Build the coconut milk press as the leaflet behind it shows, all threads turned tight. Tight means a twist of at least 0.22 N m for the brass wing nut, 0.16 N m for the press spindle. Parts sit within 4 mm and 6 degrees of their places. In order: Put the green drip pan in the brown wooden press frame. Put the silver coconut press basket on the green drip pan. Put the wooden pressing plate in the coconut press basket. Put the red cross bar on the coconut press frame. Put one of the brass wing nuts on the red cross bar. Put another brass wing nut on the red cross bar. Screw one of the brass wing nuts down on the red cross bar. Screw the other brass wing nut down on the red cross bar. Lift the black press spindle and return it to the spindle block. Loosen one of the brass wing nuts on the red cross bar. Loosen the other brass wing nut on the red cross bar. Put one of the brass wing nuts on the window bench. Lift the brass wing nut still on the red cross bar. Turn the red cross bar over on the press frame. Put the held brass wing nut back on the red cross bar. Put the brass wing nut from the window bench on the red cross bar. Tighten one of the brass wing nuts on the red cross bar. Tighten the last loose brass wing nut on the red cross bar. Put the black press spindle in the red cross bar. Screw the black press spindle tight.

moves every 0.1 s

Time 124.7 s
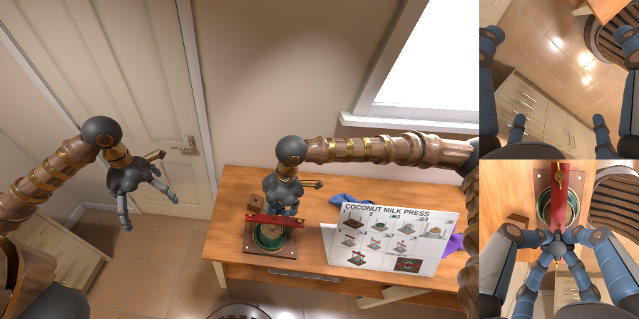C545 R532651339502600500423501436026t500474678i522498678m500519678r478498678e633570317 L413639343500600500599500488196t500610679i610500679m500390679r390500679e340611282

R501504498m501483491
R501504499
R501505499
R501505499
R501504499
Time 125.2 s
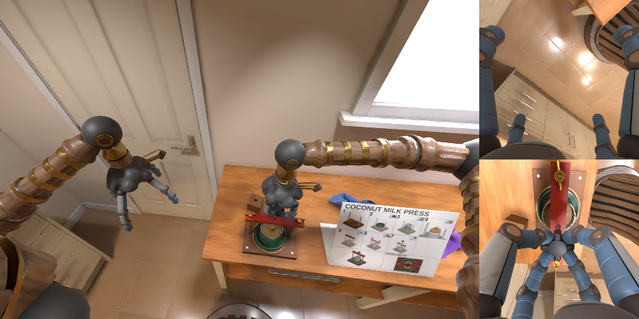C545 R533654339502600500423501436026t500474678i522498678m500519678r478498678e633572318 L413639343500600500599500488196t500610679i610500679m500390679r390500679e340611282

R501504498
R501505498
R501505499
R501505499
R501505499
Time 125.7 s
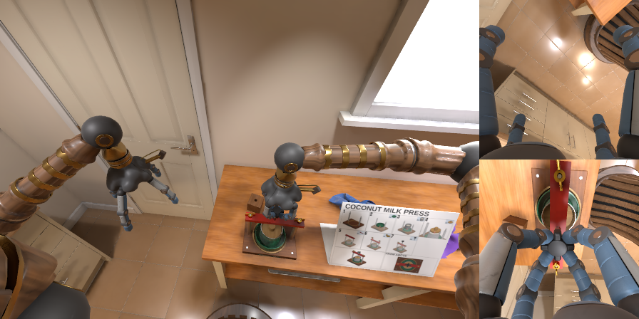C545 R533657339502600500423501436026t500474678i522498678m500519678r478498678e632574317 L413639343500600500599500488196t500610679i610500679m500390679r390500679e340611282

R501504499
R501504499
R501505498e501501500
R501505498
R501504499
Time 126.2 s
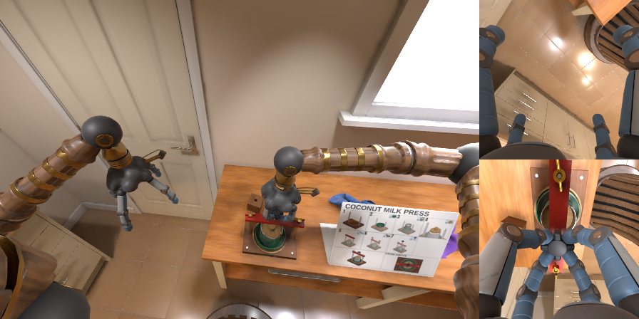C545 R533661338502600500423501436026t500474678i522498678m500519678r478498678e632575318 L413639343500600500599500488196t500610679i610500679m500390679r390500679e340611282

R501504499
R501505499
R501504498
R501501498
hold
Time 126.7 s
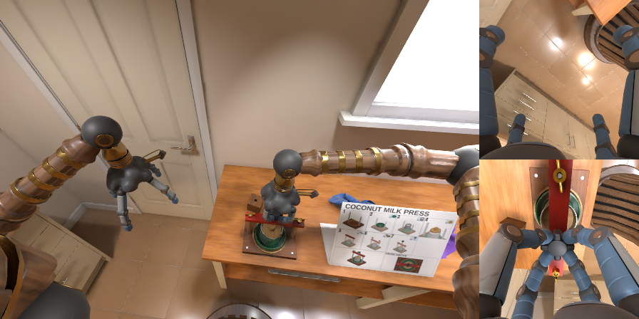C545 R533663339502600500423501436026t500474678i522498678m500519678r478498678e632577317 L413639343500600500599500488196t500610679i610500679m500390679r390500679e340611282

hold
R501492499
R501485499
R501482498
R501481499
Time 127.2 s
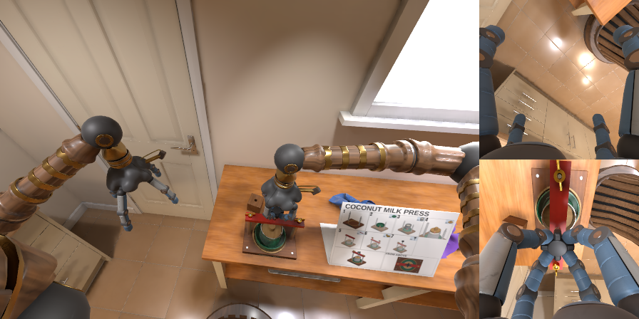C545 R533657338502600500423501436026t500474678i522498678m500519678r478498678e633574317 L413639343500600500599500488196t500610679i610500679m500390679r390500679e340611282

R501480499t499508496i476502486m501484491e502487500
R501480499t499508496e502486500
R501483499t499508496
R501486498t499508496
R501492498t499508496
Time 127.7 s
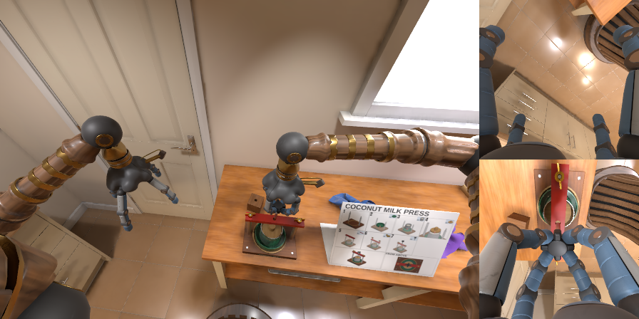C545 R533648339502600500423501436026t500474678i522498678m500519678r478498678e633568317 L413639343500600500599500488196t500610679i610500679m500390679r390500679e340610282

hold
hold
hold
R501502499500500501500
R500504500
R500505500
